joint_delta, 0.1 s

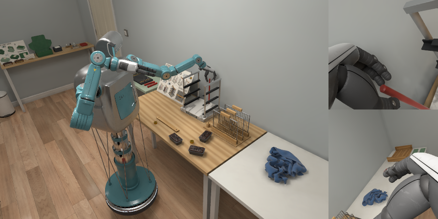R joints 89 56 -25 123 80 -90 105, 419 -196 1459, 35 80 -49, 92 -39 1, 96, tips 15 -12 123, 21 106 124, 4 106 125. L joints 47 41 16 57 17 -72 -1, 532 652 1040, 2 1 -100, -83 -56 -2, 32, tips 15 -23 124, 24 -70 126, 7 -70 126. Torso joints 404. Base. Camera 952 -1103 1871, -38 76 -52, 91 40 -8

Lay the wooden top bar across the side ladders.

L500500500500500500500501t500500500i500500500m500501500 B500500500
